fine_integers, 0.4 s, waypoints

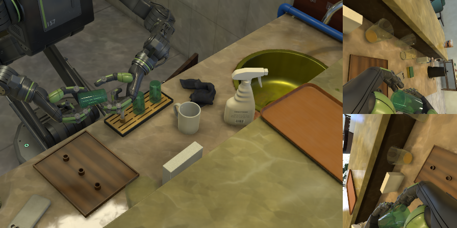R 526 -231 246, 41 91 -1, 65 -30 -70, 35, tips 15 16 124, 23 67 125, 6 67 125, -10 43 56, -22 42 51. L 542 -183 250, -42 -91 0, -73 33 59, 51, tips 15 -14 124, 24 -80 125, 6 -81 125, -10 -40 66, -21 -39 60. Base. Camera 1336 -747 1153, -48 51 -71, 71 70 2
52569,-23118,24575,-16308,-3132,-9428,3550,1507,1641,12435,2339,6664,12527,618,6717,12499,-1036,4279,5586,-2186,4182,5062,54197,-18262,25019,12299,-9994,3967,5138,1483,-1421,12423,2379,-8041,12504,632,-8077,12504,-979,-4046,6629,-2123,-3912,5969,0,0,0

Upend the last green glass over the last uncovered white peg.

52564,-23119,24597,-16301,-3133,-9432,2050,1627,3929,11945,2241,5670,12223,554,5546,12039,-1059,4308,5579,-2144,4182,5053,54198,-18258,24990,12300,-9994,3963,3989,1498,-2033,12425,2372,-7393,12507,629,-7337,12510,-983,-4052,6655,-2146,-3942,5971,-1,2,1
